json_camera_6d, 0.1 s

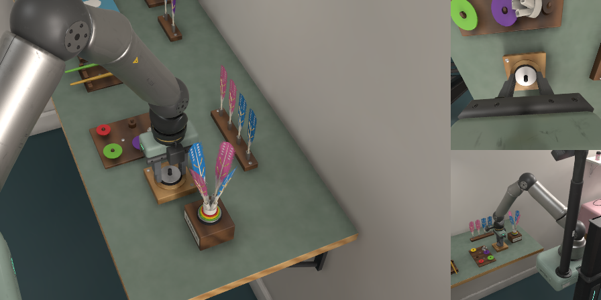R -117 47 1285, -5 65 76, 91 -29 31, 44. Camera 1873, 5 -65 -76
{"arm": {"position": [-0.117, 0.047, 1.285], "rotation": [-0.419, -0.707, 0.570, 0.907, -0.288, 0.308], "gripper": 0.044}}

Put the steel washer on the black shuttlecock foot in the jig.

{"arm": {"position": [-0.117, 0.046, 1.284], "rotation": [-0.419, -0.707, 0.570, 0.906, -0.288, 0.309], "gripper": 0.055}}
